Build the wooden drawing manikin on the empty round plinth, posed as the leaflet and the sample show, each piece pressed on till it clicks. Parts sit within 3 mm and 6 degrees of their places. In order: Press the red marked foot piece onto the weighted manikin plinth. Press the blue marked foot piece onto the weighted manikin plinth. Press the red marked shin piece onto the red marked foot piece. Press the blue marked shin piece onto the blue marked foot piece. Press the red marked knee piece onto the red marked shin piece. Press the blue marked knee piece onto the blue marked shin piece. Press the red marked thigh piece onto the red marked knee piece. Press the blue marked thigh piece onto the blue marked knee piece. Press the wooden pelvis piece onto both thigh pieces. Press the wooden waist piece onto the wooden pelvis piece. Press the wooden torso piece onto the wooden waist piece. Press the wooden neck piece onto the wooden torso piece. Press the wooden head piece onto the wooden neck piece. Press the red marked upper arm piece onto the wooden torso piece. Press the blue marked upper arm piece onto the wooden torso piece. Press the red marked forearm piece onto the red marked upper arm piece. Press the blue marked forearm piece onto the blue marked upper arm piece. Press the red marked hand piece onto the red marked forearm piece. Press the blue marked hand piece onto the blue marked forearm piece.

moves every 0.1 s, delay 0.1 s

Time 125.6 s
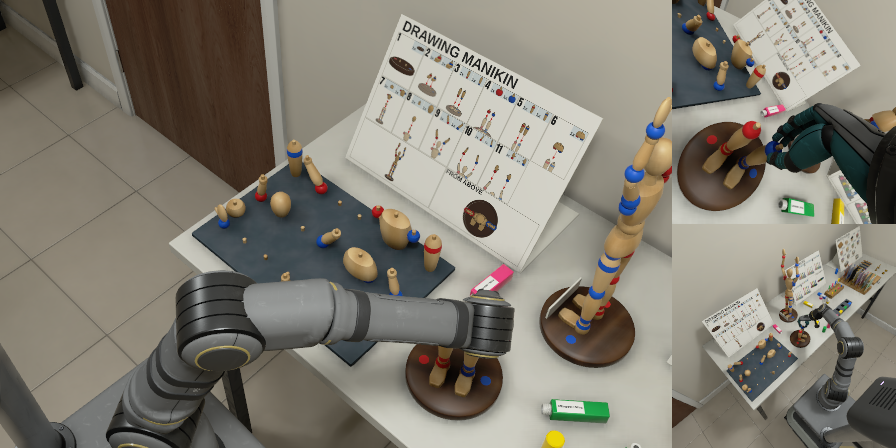C549 R546737404499600503538497592018t512522605i520552606m506554606e466668364

Rt500496500m500506500
Ri500504500
Ri500501500
hold
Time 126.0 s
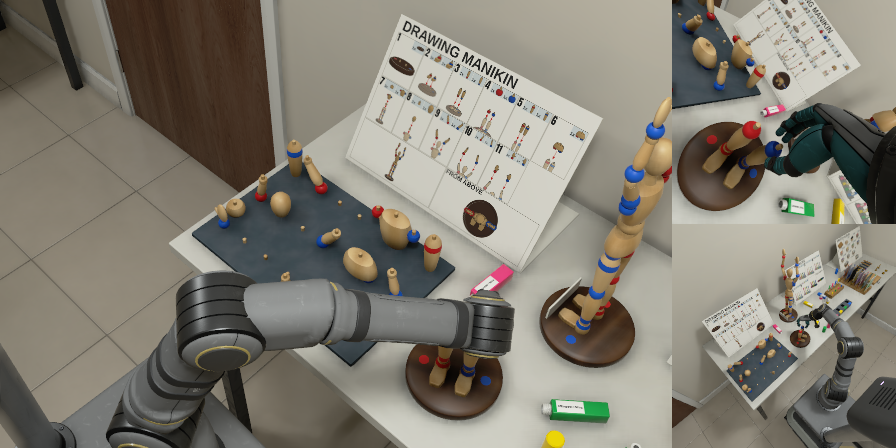C549 R546737404499600503538497592032t512517605i520561605m506561606e466668364

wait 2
R500497501t501497500i500503500m499503500
R499488504t501496499i500504500m499505499
R498480511
R496478527t500498500m500502500
R493482542499500500500
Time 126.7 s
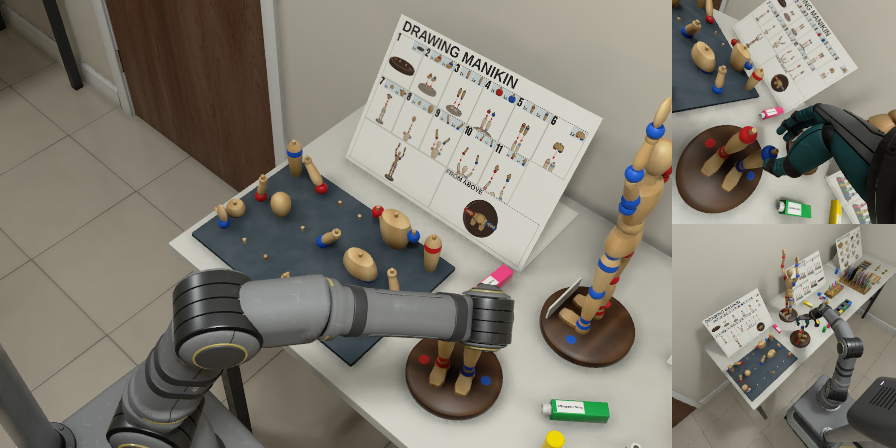C549 R546732406500600503538497592039t513514604i520565605m505565605e464667365

R491491555
R489499559
R489505561499500500500
R489508561
